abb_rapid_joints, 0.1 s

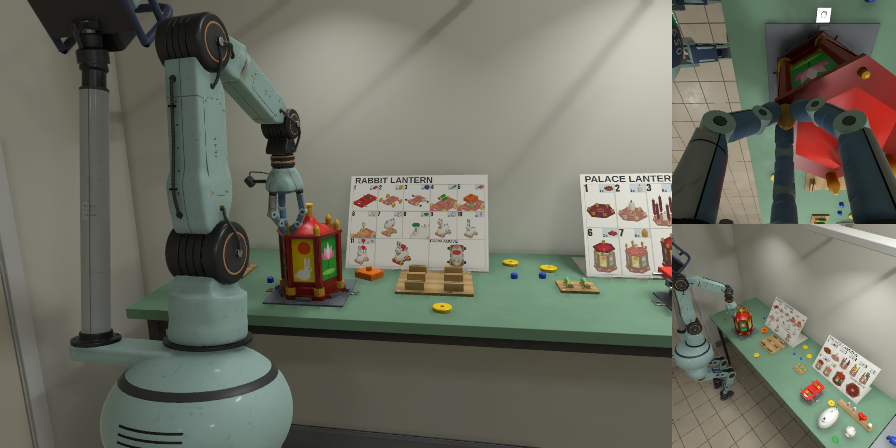R joints 7 -13 124 2 58 20, 298 -34 995, 0 0 -100, 88 -47 0, 10, tips 0 -11 146, 12 7 146, -12 7 146. Torso joints 178. Base. Camera -889 -477 1274, 94 25 -21, 25 -97 -4
MoveAbsJ [6.8,-12.7,124.1,1.7,57.9,20.3], vmax, fine, tool0;
g_MoveTo 9.6;
Set_thumb [0.0,-10.8,145.7];
Set_index [12.0,7.2,146.0];
Set_middle [-11.7,7.1,146.1];
Set_torso [177.8];
Set_base [0.0,0.0,0.0];

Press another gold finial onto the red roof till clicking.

MoveAbsJ [6.8,-12.3,124.7,1.7,56.9,20.3], vmax, fine, tool0;
g_MoveTo 19.6;
Set_thumb [0.0,12.9,130.0];
Set_index [-18.2,-10.6,121.8];
Set_middle [18.2,-10.0,122.1];
Set_base [0.3,0.0,0.0];
